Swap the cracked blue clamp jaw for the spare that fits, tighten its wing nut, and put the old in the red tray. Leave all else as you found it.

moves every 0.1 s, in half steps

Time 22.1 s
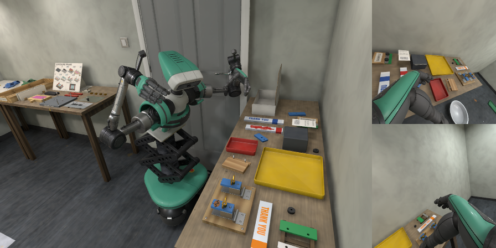C528 R474577458583554483498473404096t515488623i521606624m504606625r487607622l472604602e398635484 L559611550445554436418478552096t515512623i521394624m504394625r487393622l472396602e574648646

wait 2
Ri501500500r500489501l500498501
Ri502500500m501500500r500458494l502476507
Ri502500500m502500500r502437467l506446496
Rm502500500r503451448l507440468
Rl505463455
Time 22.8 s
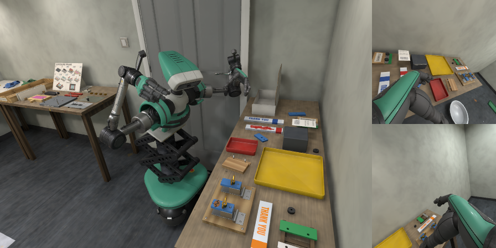C528 R474577458583554483498473404096t515488623i523605624m506606625r489542589l477548596e398635484 L559611550445554436418478552096t515512623i521394624m504394625r487393622l472396602e574648646

Rl501490466
hold
Rr500500498l500502495
Rr500501496l501501497
Rr500501496 Li501500500r500511501l500502501
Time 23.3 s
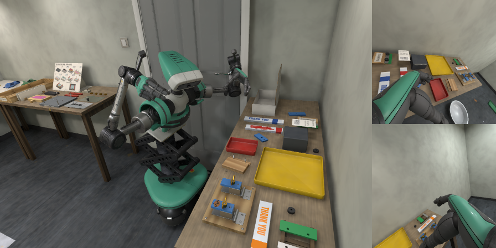C528 R474577458583554483498473404096t515488623i523606624m506606625r490540569l479539561e398635484 L559611550445554436418478552096t515512623i521394624m504394625r487393622l472396602e574648646

Rr500500498l500500499 Li502500500m501500500r500542494l502524507
Rr500500499 Li502500500m502500500r502563467l506554496
Lr503549448l507560468
Ll505537455
Ll501510466
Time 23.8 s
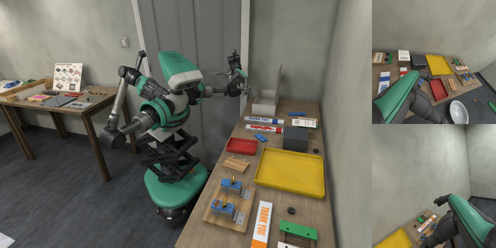C528 R474577458583554483498473404096t515488623i523606624m506606625r490540566l479539560e398635484 L559611550445554436418478552096t515512623i523394624m506394625r490460574l479462576e574648646

hold
Lr500500498l500498495
R498492502 L498490502r500499496l501499497
R493474505498500498500e493478505 L495472503498500498500e493482495
R491454507e491458507 L493452505r500500498l500500499e485464495
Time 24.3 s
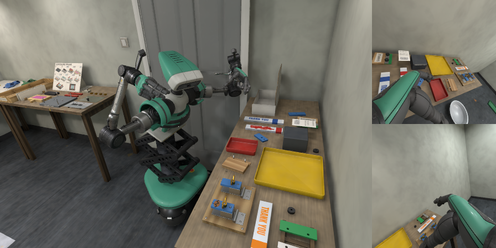C528 R473575458583553483498473404096t515488623i523606624m506606625r490540566l479539560e397633485 L559610550445554436417478552096t515512623i523394624m506394625r490460567l479461560e574647645

R489438506e486442510 L493438505r500500499e480448499
R493440505e482436513 L495442503e483450495
R502452498e484444511 L500454498e483456495
R507462495e488452508 L505462497e482460501
R507468495e495462503 L505470497e481466505
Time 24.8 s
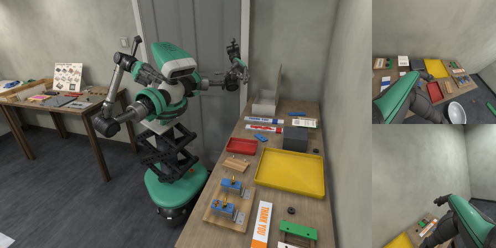C528 R472561459583553483498472404096t515488623i523606624m506606625r490540566l479539560e393619488 L558595551446554436417479552096t515512623i523394624m506394625r490460566l479461560e569634644

R507482495502500502500e505478497 L505482497502500502500e481478505
R505498495 L505498497e488494500
R505504497
hold
hold
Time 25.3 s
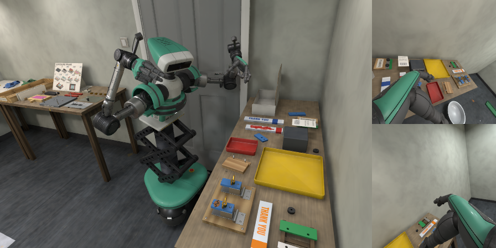C528 R474560458582554483498473404096t515488623i523606624m506606625r490540566l479539560e394616487 L559594550445554436418478552096t515512623i523394624m506394625r490460566l479461560e566632644

hold
hold
B503497498
B509490493
B516481487
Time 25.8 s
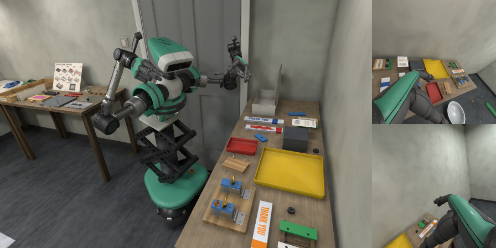C528 R473559458582554482497472404096t515488623i523606624m506606625r490540566l479539560e393616485 L559593548445554436418478553096t515512623i523394624m506394625r490460566l479461560e567632641

B523473482
B528466477
B533461473
B536457471
B538454469
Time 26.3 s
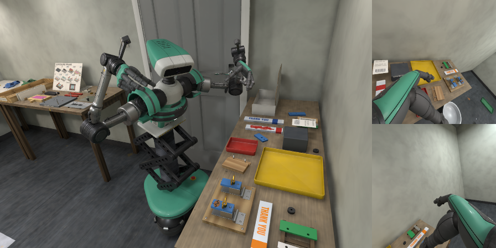C528 R462559433581554476490473404096t515488623i523606624m506606625r490540566l479539560e385616468 L555594516440554441423478559096t515512623i523394624m506394625r490460566l479461560e571632609

B539453468
B539454468
B537456470
B533460473
B529465477
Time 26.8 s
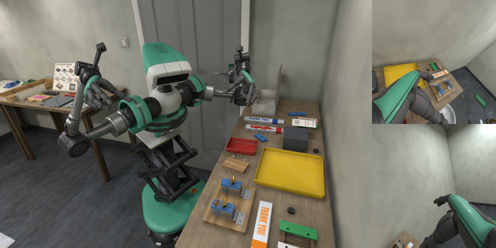C528 R444560401578554468480473406096t515488623i523606624m506606625r490540566l479539560e372616445 L546594474434554448429478567096t515512623i523394624m506394625r490460566l479461560e572632566

B524472481
L501498506 B518479485
B511487491
hold
hold
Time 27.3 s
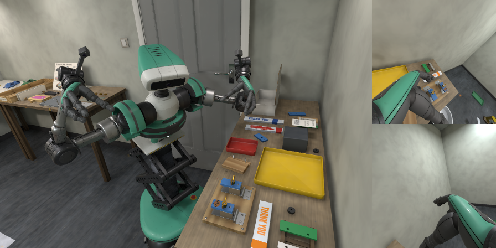C528 R436560389576554464475473407096t515488623i523606624m506606625r490540566l479539560e365616436 L540594457432554451432478570096t515512623i523394624m506394625r490460566l479461560e570632548

hold
hold
hold
R507508497500496502500t500501500i500497501m500499500 L499504494501502496500t500499500i500503501m500501500
R516514501497490506500t500506501i500490501m500493500 L501508492499506492500t500494501i500510501m500507500
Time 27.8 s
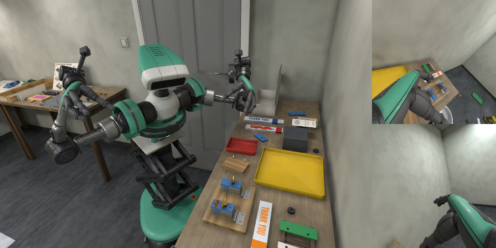C528 R436560390576554465476473407096t515488623i523605625m506606625r490540566l479539560e366616436 L541594458432555451432478571096t515512623i523395625m506394625r490460566l479461560e570632548

R530526503494482511500t500512501i500486501m500488500 L502514486500512486500t500488501i500514501m500512500
R542538501491474517500t500514501i501488500m500488500 L504522478501516480500t500485501i501512500m500512500
R551546499491470519500t500511500i501489500m500488500 L503526472500520476500t500488500i501511500m500512500
R553550499491468519500t500510500i500489500m500488500 L503530470500522474500t500488500i500510500m500512500
R555550501490468521500t500512500i500490500m500488500 L503530470500522474500t500494500i500504500m500510500
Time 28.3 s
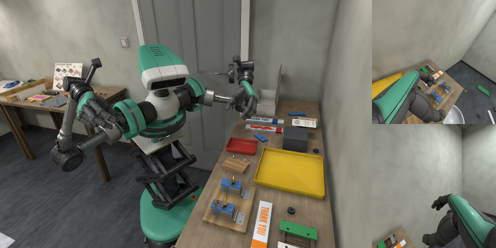C528 R447570391575562477501464407065t515506624i524584626m506587625r490540566l479539560e370624433 L542600453436567462441489580064t515493624i524416626m506413625r490460566l479461560e570632545

R557548502490466521500t500506500i500496500m500495500 L503530470501522472500t500495500i500503500m500505500
R555548499488466520500t500504500i500497500m500495500 L503530470499522471500t500496500i500502500m500501500
R555550499491466519500t500499500i500499500m500499500 L501530470499524471500t501486499i499508499m500505499r500500498l500500498
R555550501491468519500t500507499i500495499m500496499r500500499l500500499 L501530470500522474500t500499500i500501500m500501500r500500499l501500500
R557548502491468519500t500501500i500499500m500498500r499500500l501500500 L503530472501522472500r500500501
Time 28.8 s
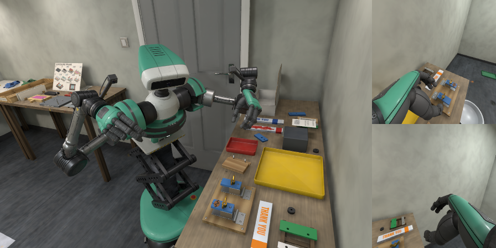C528 R461583392567574492534459415050t515514624i524577625m506579625r490540566l479539560e373628431 L543609446448581474457501590045t516482624i523422625m506420625r490460565l479461559e568631539

R555548501489468518500t500505500i500498500m500497500r500500499 L503530472499522471500r500500501l500500501
R555548501489468518500t500499500i500502500m500500501r500500501 L501530472499522471500
R557550502490468521500m500501500 L501532470500522474500
R557550500490468521500t500499500 L503530470500522474500
R557548500491466519500 L501532472501522472500
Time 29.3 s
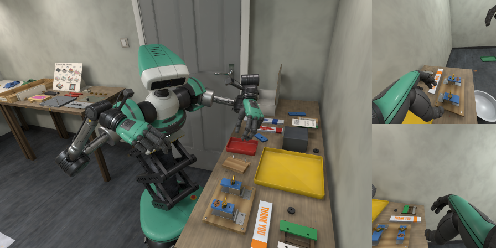C528 R475596393554584502563461433048t515515624i524578625m506578625r490540567l479539560e378627428 L544617439464592483477508597053t515487624i524419626m506419625r490460566l479461560e566630534

R557550502491466519500r500500499 L501532472501522472500
R557550502491468519500 L501532472501522472500
R557550502488468520500 L501532472498522473500
R559550502488468520500 L501530472498522473500
R558550504489468518500 L501532472501524472500
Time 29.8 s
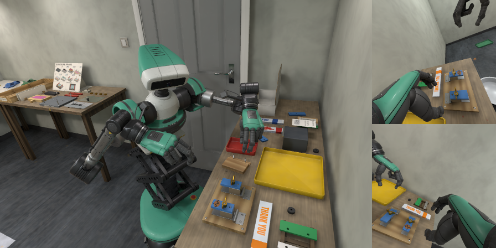C528 R489609394537593507586469459048t515515624i524578625m506579625r490540566l479539560e394631421 L546626431485598489498511599053t515487624i524419626m506419625r490460566l479461560e564630529

R558550504491468519500 L501532472501522472500
R556550503491468519500 L501532472499522471500
R558550504490468521500 L500532474498522473500
R558550504488468520500 L500534474501524472500
R558550504488468520500 L500532474501522472500
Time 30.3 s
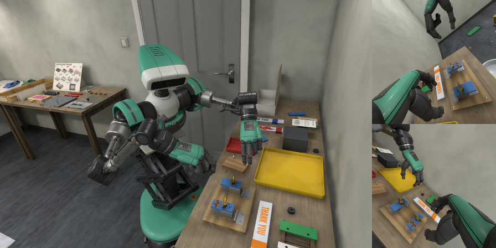C528 R503622395518598507598483488048t515515624i524578625m506579625r490540566l479539560e411632418 L547634424508599491521508598053t515487624i524419626m506419625r490460566l479461560e561629524

R556550503489468518500 L500532474500522474500
R556548505491468519500 L500530476500520476500
R552544505491472517500 L502528478500520478500
R540534505494478513500 L501520484499514482500
R524522502495486507500 L500514490498510487500
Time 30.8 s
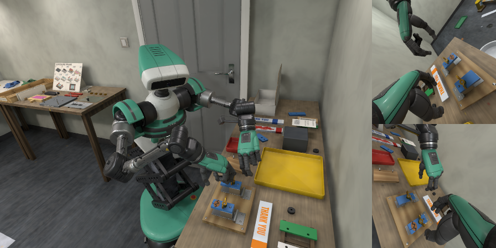C528 R516634396501600501599499514048t515515624i524578625m506579625r490540566l479539560e427630418 L548642418526596489538501593053t515487624i524419626m506419625r490460566l479461560e559629520

R510510502497492504500 L499504494
R502502500
hold
L500500502
hold
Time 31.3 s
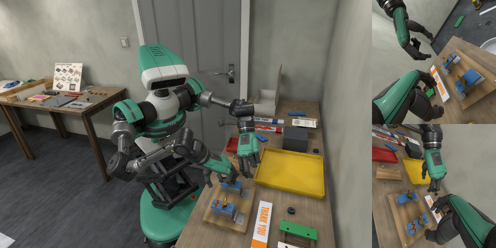C528 R517635396500600500598500518048t515515624i524578625m506579625r490540566l479539560e429630418 L548642417528595487540500592053t515487624i524419626m506419625r490460566l479461560e559629520

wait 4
L500498502
hold
hold
hold
R512510500
R528524501
R553546501
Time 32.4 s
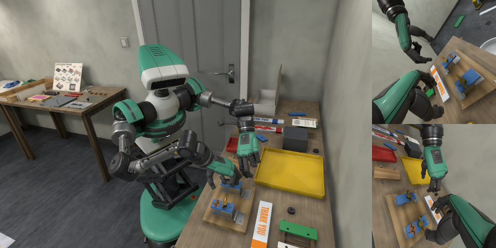C528 R521639396500600500598500518048t515515624i524578625m506579625r490540566l479539560e430631419 L548642418528595487540500592053t515487624i524419626m506419625r490460566l479461560e559629520

R567562499498502500500
R571574502
R560576502
R536566500
R514548500
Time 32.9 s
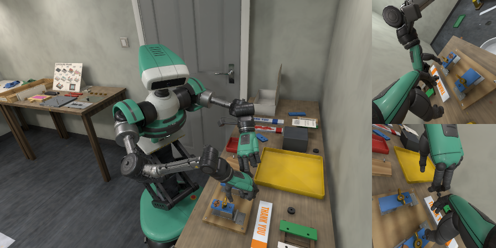C528 R535656396499600500599501517048t515515624i524578625m506579625r490540566l479539560e440635423 L548642418528595487540500592053t515487624i524419626m506419625r490460566l479461560e559629520

R502526500
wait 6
R500498502
hold
hold
hold
hold
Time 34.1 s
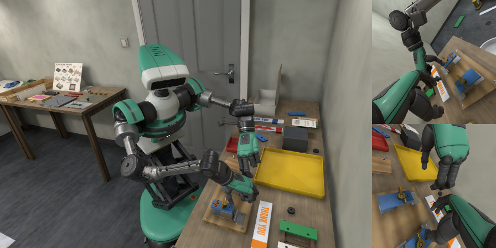C528 R535658396500600500599500517048t515515624i524578625m506579625r490540566l479539560e440637423 L548642418528595487540500592053t515487624i524419626m506419625r490460566l479461560e559629520

R500504500
R500506500
R500508500
R500508502
R498508502
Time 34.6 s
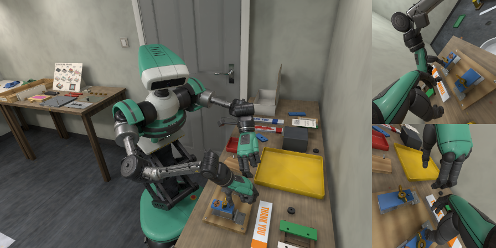C528 R535659397500600500599500517048t515515624i524578625m506579625r490540566l479539560e439638423 L548642418528595487540500592053t515487624i524419626m506419625r490460566l479461560e559629520

R500498500
R500498500
hold
hold
hold
hold
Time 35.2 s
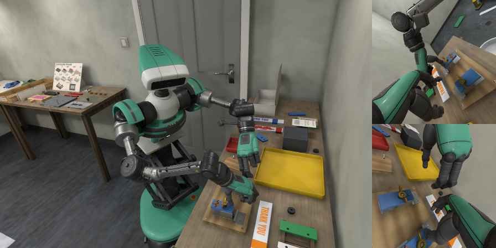C528 R535659397500600500599500517048t515516624i524578625m506579625r490540566l479539560e439638423 L548642418528595487540500592053t515487624i524419626m506419625r490460566l479461560e559629520

R500496512
R496494526
R484494536
R468496533
R453498514
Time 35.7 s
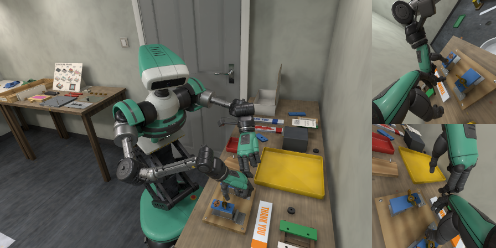C528 R531658403500600499599500517046t514517624i524578625m506579625r490540566l479539560e435640422 L548642418528595487540500592053t515487624i524419626m506419625r490460566l479461560e559629520

R446498493
R457500466t502497500
R477500447
R507500444t499496500
R532500455t497496500
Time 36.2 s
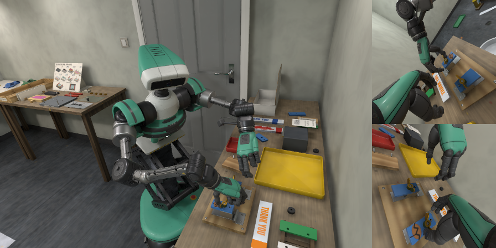C528 R525658393500600500599500517050t518514624i524578625m506579625r490540566l479539560e431640421 L548642418528595487540500592053t515487624i524419626m506419625r490460566l479461560e559629520

R546498479
R546498502t496501500
R535498518t497503500
R525500522t498505500
R514498525t500506500
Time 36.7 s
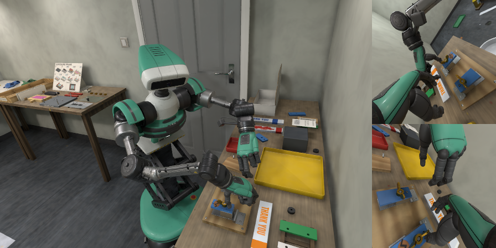C528 R534658394500600500599500517052t512511624i524578625m506579625r490540566l479539560e440637423 L548642418528595487540500592053t515487624i524419626m506419625r490460566l479461560e559629520

R508500522t501507500
Rt503506500
Rt504505500
R500498502
Rt504502500
